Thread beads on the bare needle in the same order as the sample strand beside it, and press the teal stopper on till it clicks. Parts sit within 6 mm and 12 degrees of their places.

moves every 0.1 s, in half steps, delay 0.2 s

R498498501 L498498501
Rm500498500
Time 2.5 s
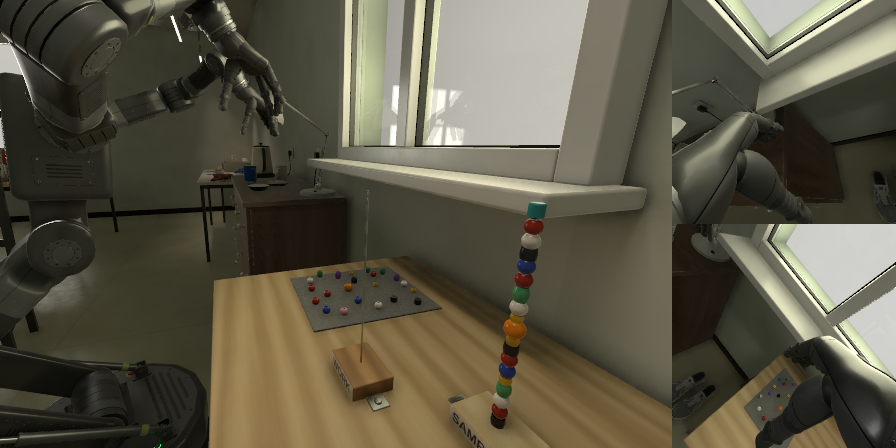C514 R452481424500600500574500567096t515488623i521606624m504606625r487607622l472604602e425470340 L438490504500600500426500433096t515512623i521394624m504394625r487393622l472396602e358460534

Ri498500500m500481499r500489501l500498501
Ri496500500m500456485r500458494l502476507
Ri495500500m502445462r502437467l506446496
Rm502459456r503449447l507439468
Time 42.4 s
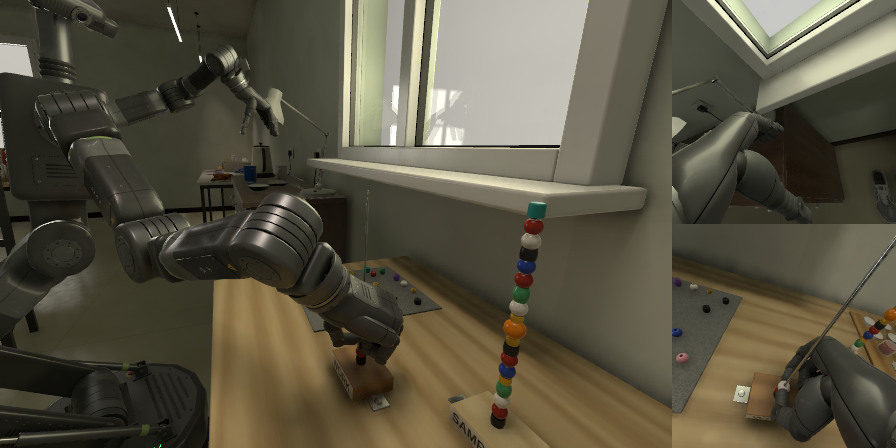C514 R510568339496595532599500510003t518533606i518558608m506544566r490542559l479541553e428541364 L438490504500600500426500433096t515512623i521394624m504394625r487393622l472396602e357460535

R481492462t500498500i500501500
R448492462t500497500i500501499
R415496477499504498500t500495500i499506499m500500502r500500502l500500502
R403500509498510501500t499492500i498510499m500499505r500500503
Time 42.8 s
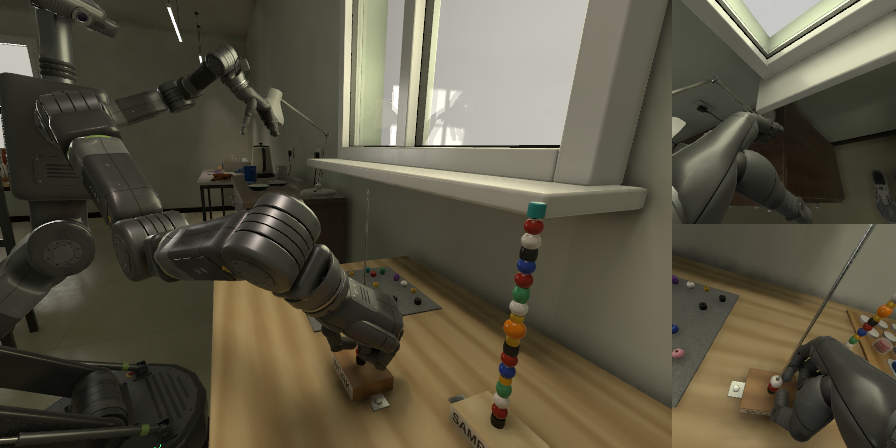C514 R509568335496595532599500510005t518532606i518559609m506544566r490542559l479541553e428539361 L438490504500600500426500433096t515512623i521394624m504394625r487393622l472396602e357460535

R412502544494516502500t499495500i499508500m500499505r500501503
R434502578493520504500m500500505r500500502l500500502e452574577
R460502598495524503500m500500503r500500502
R482502610494526502500m500500502r500500502l500500502
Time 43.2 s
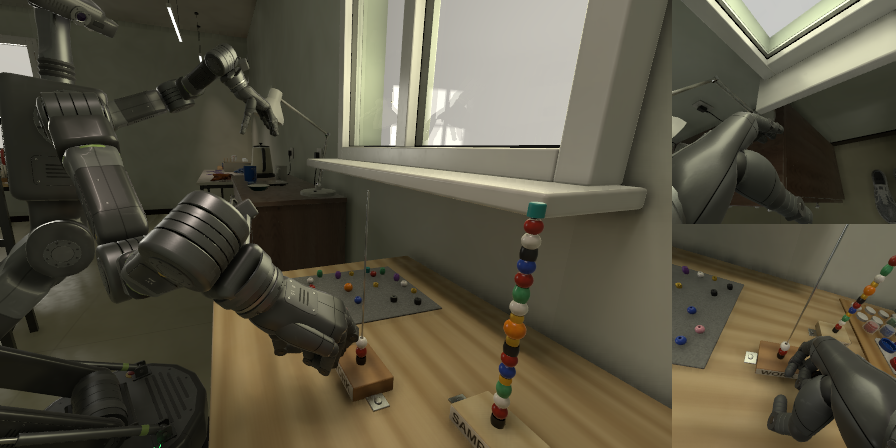C514 R492568336499595531600500504016t517525606i517568608m506543571r490542562l478541555e417552366 L438490504500600500426500433096t515512623i521394624m504394625r487393622l472396602e357460535

R495502611492528502500m500500501r500500502
R499498612492528502500l500500501
R500498610492530502500r500499501
R500498610492530502500r500499501l501499501
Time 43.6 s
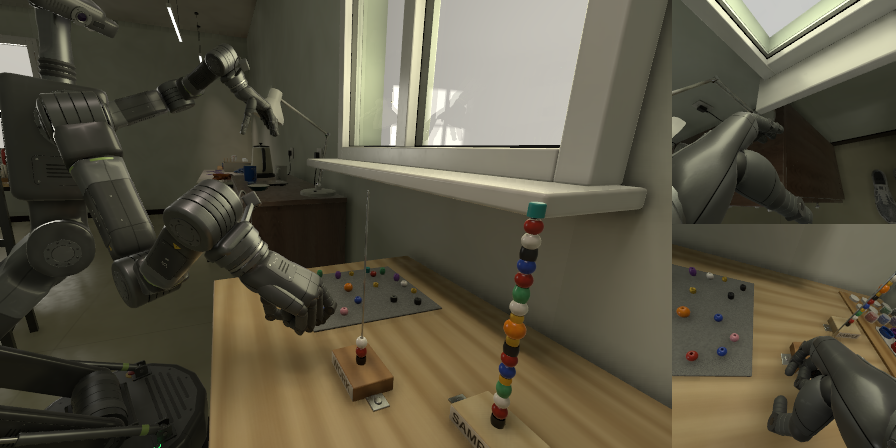C514 R487569356503597525599501485016t517525606i517568608m506543574r490542564l478540557e409563385 L438490504500600500426500433096t515512623i521394624m504394625r487393622l472396602e358460534

R502498609492528502500
R502496607492528502500r500499501
R502496607492526502500l500499501
R502496609494524502500e483496569
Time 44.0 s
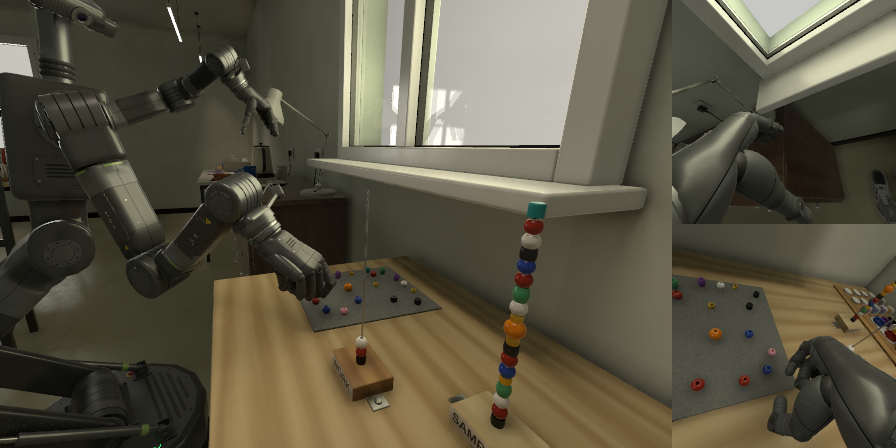C514 R487569379506598519593501464016t517525606i517568608m506544574r490541565l478540559e404567403 L438490504500600500426500433096t515512623i521394624m504394625r487393622l472396602e358460534

R502498609494520502500e485500531
R502498607496514501500e493502496
R502502601498508501500e504504476
R503504595500504500500e512500474
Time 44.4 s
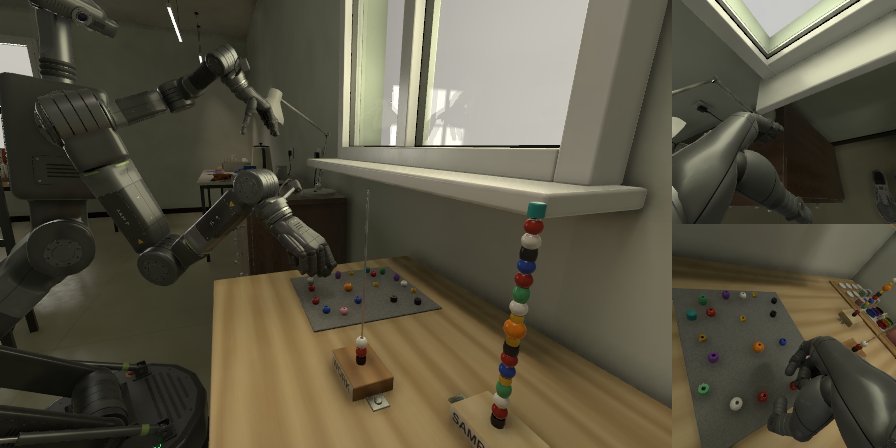C514 R488569401508599513586500449016t517525606i517569608m506544574r490540566l478539559e401567416 L438490504500600500426500433096t515512623i521394624m504394625r487393622l472396602e358460534

R500510579e514498476
R500512554e512498474
R499514533e509500473
R498510515e506500482
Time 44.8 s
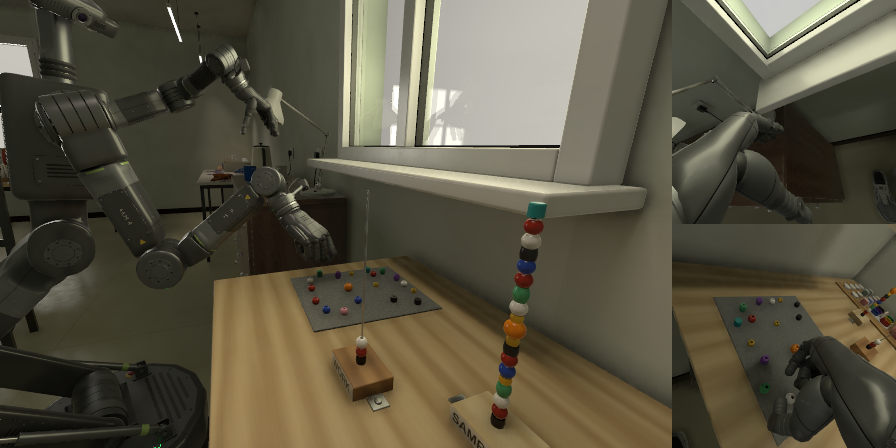C514 R489570420508599511584499445016t517525606i517569608m506544574r490540566l478539559e402568411 L438490504500600500426500433096t515512623i521394624m504394625r487393622l472396602e358460534

hold
hold
R498496501
R499500498t500503500i500497500
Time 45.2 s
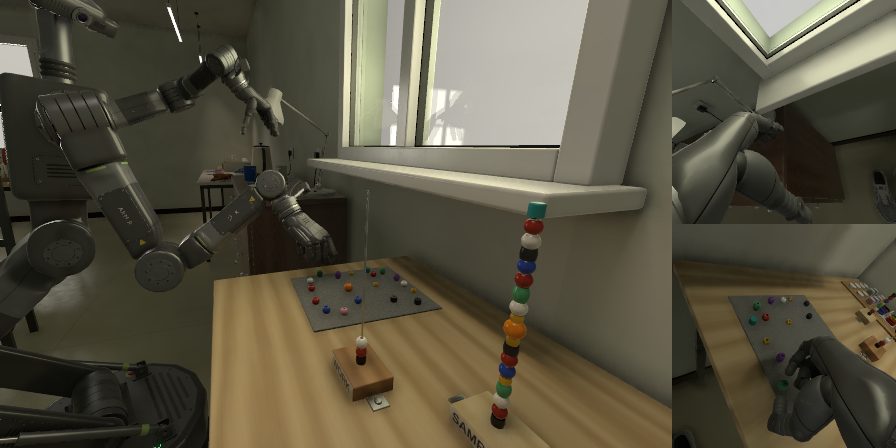C514 R489573424508599511584500445016t517525606i517569608m506544574r490540566l478539559e403568407 L438490504500600500426500433096t515512623i521394624m504394625r487393622l472396602e358460534

R505516488t501505500i501495500e504500468
R510532477i501495500e502500452
R509534479i501495500e495502464
R502524491t500502500i500495500
R498512501i500495500
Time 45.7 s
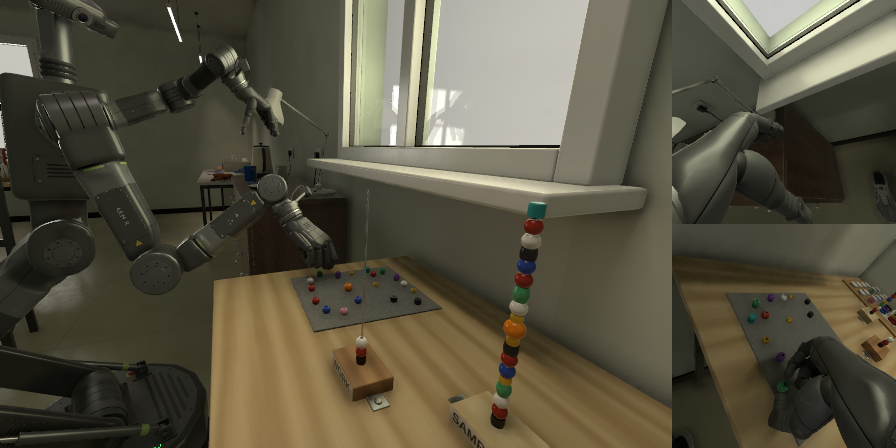C514 R490575423508599511584500446011t517528607i518565608m506544574r490540566l478539559e403568402 L438490504500600500426500433096t515512623i521394624m504394625r487393622l472396602e358460534

R499504502t500503500i500495500
R498500501t500503500i501495500
Rt500501500i500499500
Rt500501499i500498498m500500499r500500499l501501499
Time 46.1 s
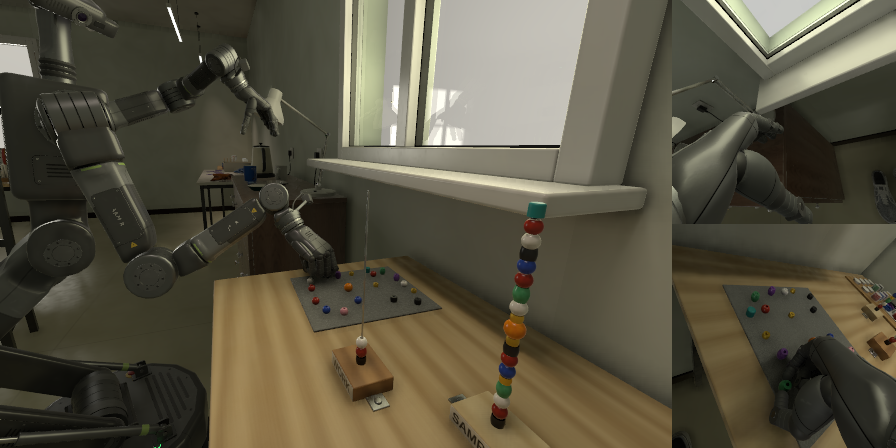C514 R491580421508599512584500446005t517531607i518559608m506544574r490540566l478539559e402568400 L438490504500600500426500433096t515512623i521394624m504394625r487393622l472396602e358460534

Rt500502498i500497497m500500497r500500497l501501497
Rt500503498i501496498
Rm500500497r500500497l500500497
Rt500502499m500500497r500500497l500500498
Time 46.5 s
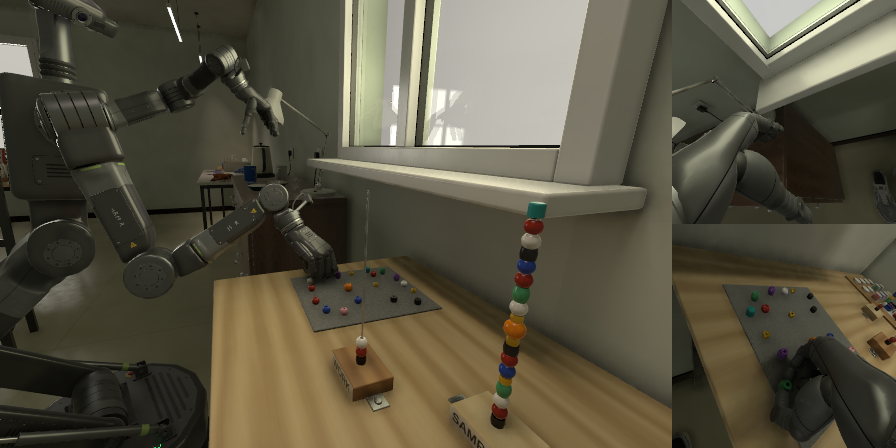C514 R491580421508599512584500446004t518532606i518558608m506544573r490540565l479539558e402568400 L438490504500600500426500433096t515512623i521394624m504394625r487393622l472396602e358460534

R498494501m500500497l500500498
R498486499m500500497r500501498l500501498
R499472496
R504448484
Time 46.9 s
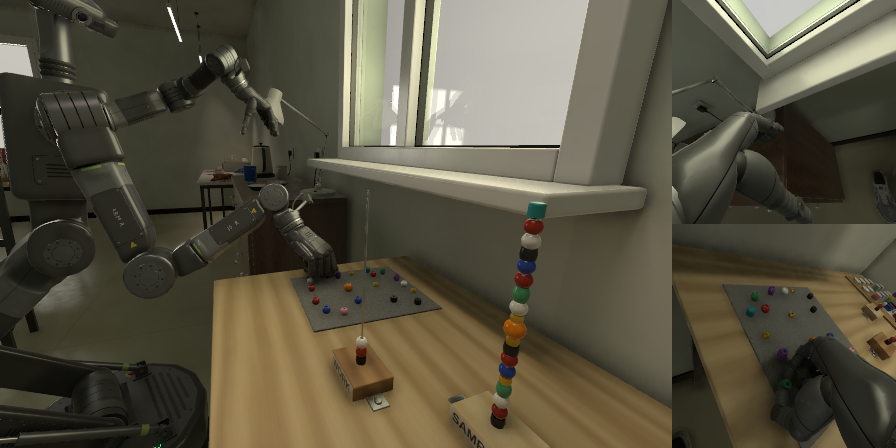C514 R491580421508599512584500446003t518533606i519558608m506544568r490540561l478540555e402568400 L438490504500600500426500433096t515512623i521394624m504394625r487393622l472396602e358460534

R508428469m500500499r500501498e535486505
R513418447500494500500
R517418431500488500500
R522424420500480500500
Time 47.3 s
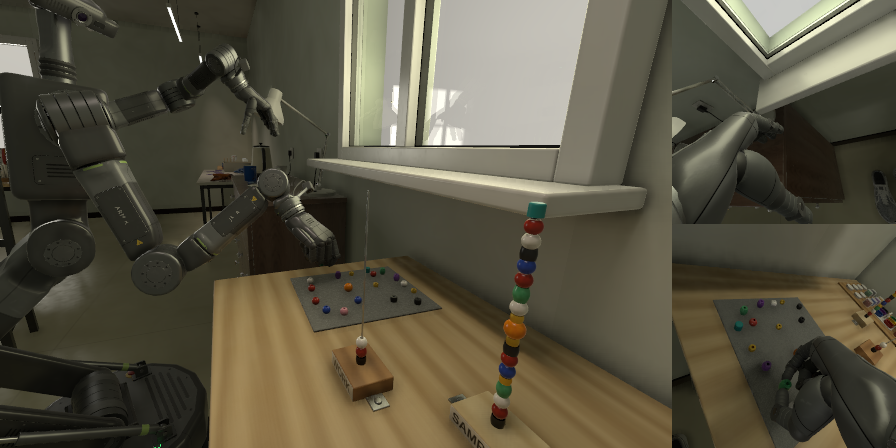C514 R492571418508599512584500446003t518533606i519558608m506544567r490541560l478541554e406567401 L438490504500600500426500433096t515512623i521394624m504394625r487393622l472396602e358460534

R523428415500476500500
R524428413500472500500e549462427
R523428417500470500500e546456425
R523426415500468500500
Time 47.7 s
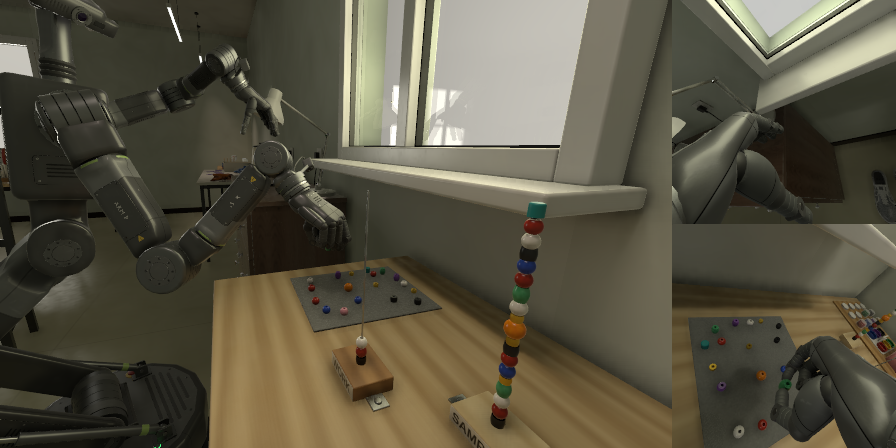C514 R497554400506599513591500459003t518533606i519558608m506544566r490542559l478541554e416561393 L438490504500600500426500433096t515512623i521394624m504394625r487393622l472396602e358460534

R522426420500468500500
R523424417500468500500
R521426418499468498500
R519428416499470498500
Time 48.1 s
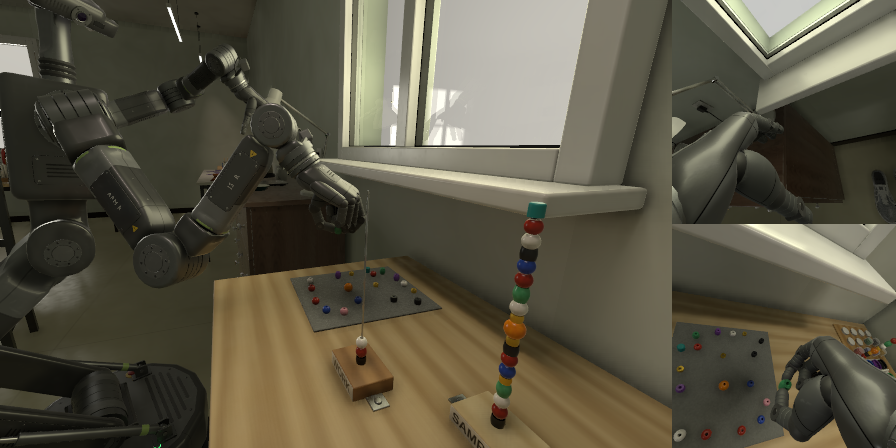C514 R503540383502599514598501480003t518533606i519558608m506544566r490542559l478541554e425552379 L438490504500600500426500433096t515512623i521394624m504394625r487393622l472396602e358460534

R516428413499472498500
R514430413500476500500
R512432412500480500500
R509434409500486500500
